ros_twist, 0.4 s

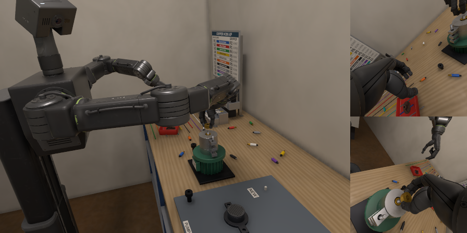R 563 -4 214, 0 0 -100, -35 94 0, 20, tips 12 24 104, 20 56 105, 5 57 105, -9 36 47, -18 35 43. L 452 273 240, 0 0 -100, -100 0 0, 32, tips 12 -17 104, 20 -61 105, 5 -62 105, -8 -34 56, -18 -33 50. Base. Camera 285 -818 604, 17 91 -37, 97 -22 -9

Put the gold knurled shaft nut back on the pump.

right_twist: {linear: {x: -0.001, y: -0.001, z: -0.024}, angular: {x: 0.00, y: 0.00, z: 0.00}}
right_gripper: {position: 0.006}
right_thumb: {thumb_x: 0.000, thumb_y: 0.000, thumb_z: 0.000}
right_index: {index_x: 0.000, index_y: 0.000, index_z: 0.000}
right_middle: {middle_x: 0.000, middle_y: 0.000, middle_z: 0.000}
right_ring: {ring_x: 0.000, ring_y: 0.000, ring_z: 0.000}
right_little: {little_x: 0.000, little_y: 0.000, little_z: 0.000}
left_twist: {linear: {x: 0.000, y: 0.000, z: 0.000}, angular: {x: 0.00, y: 0.00, z: 0.00}}
left_gripper: {position: 0.032}
left_thumb: {thumb_x: 0.000, thumb_y: 0.000, thumb_z: 0.000}
left_index: {index_x: 0.000, index_y: 0.000, index_z: 0.000}
left_middle: {middle_x: 0.000, middle_y: 0.000, middle_z: 0.000}
left_ring: {ring_x: 0.000, ring_y: 0.000, ring_z: 0.000}
left_little: {little_x: 0.000, little_y: 0.000, little_z: 0.000}
cmd_vel: {linear: {x: 0.000, y: 0.000}, angular: {z: 0.000}}
